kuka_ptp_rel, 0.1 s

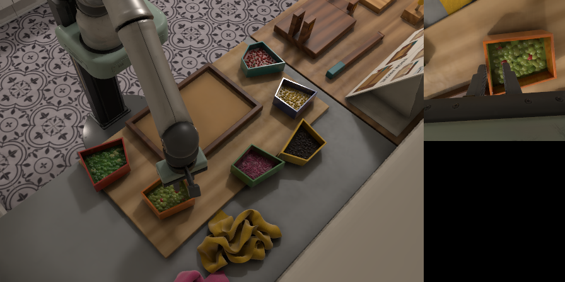R joints 16 42 -1 78 1 60 1, 626 -183 927, 0 0 -100, -32 -95 0, 26. Torso joints 493. Base. Camera 943 -435 1845, -34 37 -87, 70 72 3

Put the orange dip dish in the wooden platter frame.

PTP_REL {A1 -0.09, A2 0.16, A3 -0.01, A4 0.26, A5 0.00, A6 -0.44, A7 0.09}
